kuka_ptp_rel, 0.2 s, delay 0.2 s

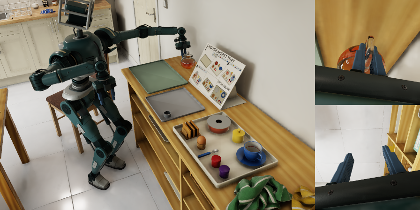R joints 118 66 -104 106 -76 97 -110, 422 -326 207, 1 0 -100, 50 87 1, 58. L joints 79 67 -81 40 100 -82 -70, 479 628 58, 16 -15 -98, 67 74 0, 10. Torso joints 381. Base. Camera 1252 -1312 976, -40 74 -55, 90 44 -6

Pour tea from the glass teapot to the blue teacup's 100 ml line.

R: PTP_REL {A1 -0.04, A2 -0.11, A3 -0.02, A4 -0.08, A5 0.00, A6 -0.02, A7 0.02}
L: PTP_REL {A1 0.54, A2 0.13, A3 0.19, A4 0.17, A5 -0.38, A6 -0.63, A7 0.19}
L: GRIP(0.4)
